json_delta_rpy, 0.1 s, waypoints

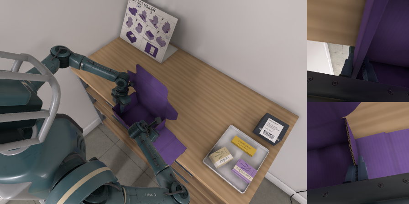R 438 -114 870, 54 -4 -84, -8 -100 0, 3. L 401 123 882, -30 0 -95, -8 -100 3, 21. Base. Camera 126 -406 1811, 39 38 -84, 68 -74 -2

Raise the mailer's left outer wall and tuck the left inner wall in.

{"right": {"position": {"x": -0.1, "y": -0.4, "z": -5.9}, "rotation": {"roll": 0.0, "pitch": -0.4, "yaw": 0.2}, "grip": 0.01}, "left": {"position": {"x": 1.7, "y": 6.4, "z": -4.1}, "rotation": {"roll": 1.3, "pitch": -0.1, "yaw": 0.3}, "grip": 0.00}}
